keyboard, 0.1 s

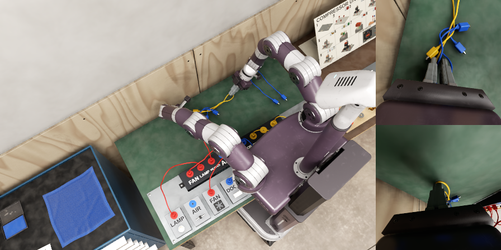R 57 1536 833, -51 82 -27, 47 0 -88, 0. L -154 1532 709, 46 84 28, 53 -1 -85, 13. Base. Camera 1554, -11 91 39, 99 12 0

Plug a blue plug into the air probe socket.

R> z3
